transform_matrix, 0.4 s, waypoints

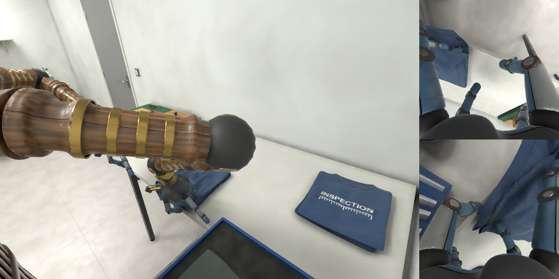R 553 -129 19, 30 4 -95, 95 -4 30, 52, tips 0 -36 179, 141 0 162, 0 36 179, -146 0 157. L 500 199 148, 28 -13 -95, -86 40 -31, 70, tips 0 45 179, 146 0 158, 0 -45 179, -144 0 160. Base. Camera 175 -724 694, 61 64 -47, 69 -72 -8
right matrix: 0.026 0.953 0.303 0.553 0.998 -0.041 0.041 -0.129 0.052 0.302 -0.952 0.019; gripper: 0.052; thumb: 0.000 -0.036 0.179; index: 0.141 0.000 0.162; middle: 0.000 0.036 0.179; ring: -0.146 0.000 0.157
left matrix: -0.417 -0.864 0.283 0.500 -0.909 0.396 -0.130 0.199 0.000 -0.312 -0.950 0.148; gripper: 0.070; thumb: 0.000 0.045 0.179; index: 0.146 0.000 0.158; middle: 0.000 -0.045 0.179; ring: -0.144 0.000 0.160
base: 0.000 0.000 0.000

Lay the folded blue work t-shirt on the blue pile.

right matrix: 0.029 0.993 0.117 0.560 0.998 -0.035 0.046 -0.130 0.050 0.116 -0.992 0.023; gripper: 0.036; thumb: 0.000 -0.027 0.179; index: 0.146 0.000 0.158; middle: 0.000 0.027 0.179
left ring: -0.147 0.000 0.157
